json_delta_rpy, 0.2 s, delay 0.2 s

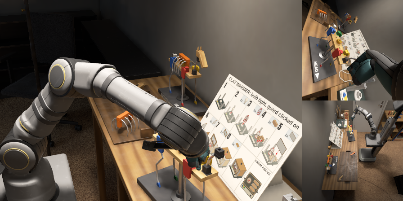R 444 -257 263, 16 4 -99, 69 71 14, 0, tips 18 37 67, 14 40 105, 5 37 63. Base. Camera 124 -856 761, 29 85 -44, 95 -32 0

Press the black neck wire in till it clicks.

{"arm": {"position": {"x": 18.6, "y": 6.1, "z": 19.5}, "rotation": {"roll": -0.3, "pitch": 3.1, "yaw": -4.7}}}
